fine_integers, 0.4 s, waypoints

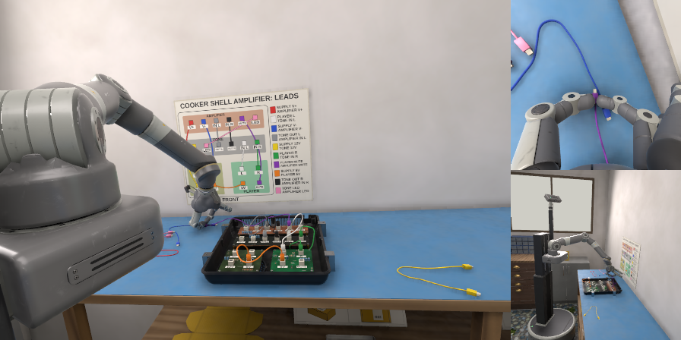R 705 329 14, 25 36 -90, 97 -12 22, 2, tips 0 -14 159, 30 124 157, 0 11 161, -30 124 157. Base. Camera -128 -424 437, 85 50 -19, 49 -87 -8
70484,32894,1422,-21757,-20162,-6691,177,0,-1388,15892,3034,12437,15696,0,1119,16123,-3034,12445,15728,0,0,0

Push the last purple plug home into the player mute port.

70484,32899,1397,-21757,-20161,-6688,0,0,-972,15509,3034,11737,16296,0,100,15451,-3034,11539,16533,0,3,1
